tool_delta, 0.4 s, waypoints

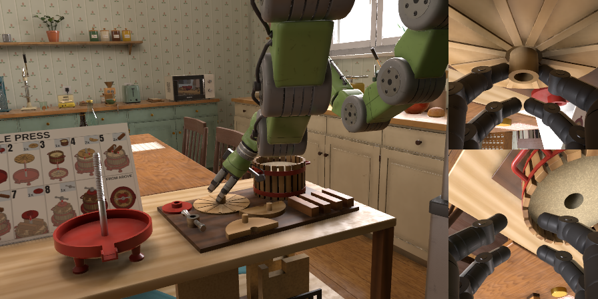R 214 217 1264, -29 95 11, -35 0 -94, 28, tips 18 -22 147, 18 22 147, -18 22 147, -18 -22 147. L -37 362 1104, -57 80 19, -31 0 -95, 22, tips 18 19 147, 18 -19 147, -18 -9 143, -18 9 143. Base. Camera 413, -1 21 98, 100 4 0

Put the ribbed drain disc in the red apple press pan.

R500500500500500500501i500500500m500500500r500500500 L494500493500500500484t500470484i500541476m500529483r500471483 B500500500
